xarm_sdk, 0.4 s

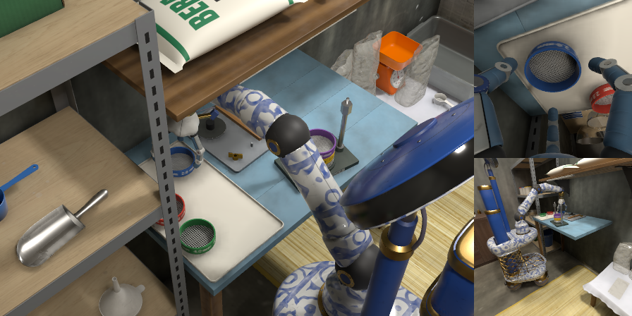R 641 16 821, 8 18 -98, -63 77 9, 108, tips 0 -62 147, 54 31 147, -54 31 147. Base. Camera -276 771 2091, 46 -49 -74, -74 -68 0
arm.set_servo_cartesian([640.6, 15.8, 821.1, 174.7, 9.7, -141.8])
arm.set_gripper_position(646)
arm.move_thumb(0.0, -62.1, 146.8)
arm.move_index(53.7, 31.0, 146.7)
arm.move_middle(-53.6, 31.0, 146.8)
base.move(0.0, 0.0, 0.0)

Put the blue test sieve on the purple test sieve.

arm.set_servo_cartesian([641.5, 16.5, 795.6, 176.7, 6.6, -141.4])
arm.set_gripper_position(651)
arm.move_thumb(0.0, -62.7, 146.7)
arm.move_index(54.0, 31.3, 146.7)
arm.move_middle(-54.3, 31.2, 146.7)
base.move(0.1, 0.1, 0.0)
